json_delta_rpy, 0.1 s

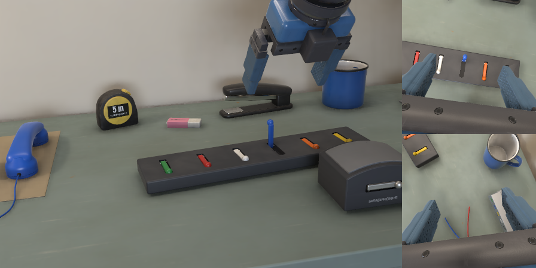R 530 -8 206, 24 44 -87, 96 -26 13, 94. L 441 304 135, 58 6 -82, 9 -100 0, 94. Camera -168 531 309, 92 -16 -37, -19 -98 -4

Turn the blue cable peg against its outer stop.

{"left": {"position": {"x": -4.8, "y": -1.2, "z": 2.2}, "rotation": {"roll": 0.1, "pitch": -1.7, "yaw": 0.2}}}
